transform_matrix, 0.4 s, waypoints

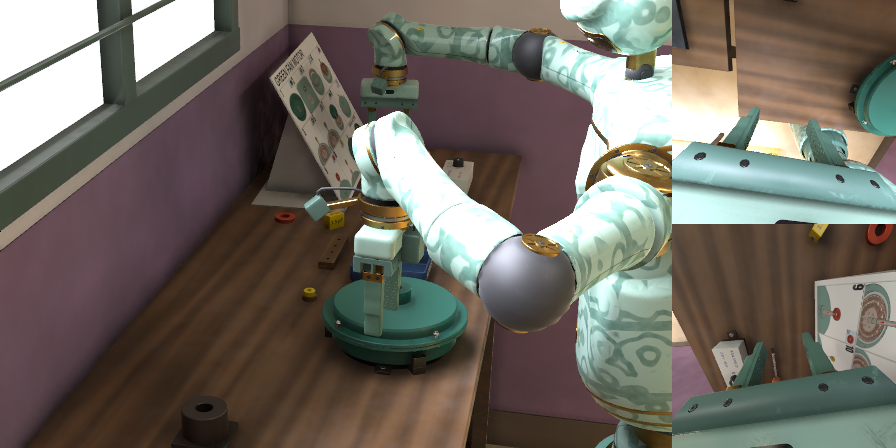R 579 -537 131, 1 0 -100, 98 20 0, 50. L 383 328 191, 1 1 -100, -4 -100 -1, 66. Base. Camera 108 1536 801, 25 -89 -37, -96 -27 1
right matrix: -0.204 0.979 0.005 0.579 0.979 0.204 -0.001 -0.537 -0.002 0.005 -1.000 0.131; gripper: 0.050
left matrix: 0.999 -0.038 0.014 0.383 -0.039 -0.999 0.014 0.328 0.014 -0.014 -1.000 0.191; gripper: 0.066
base: 0.000 0.000 0.000

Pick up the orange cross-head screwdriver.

right matrix: -0.204 0.979 0.004 0.579 0.979 0.204 0.000 -0.538 -0.001 0.004 -1.000 0.131
left matrix: 0.999 -0.038 0.014 0.384 -0.039 -0.999 0.015 0.328 0.013 -0.016 -1.000 0.191
base: 0.037 -0.059 -0.080
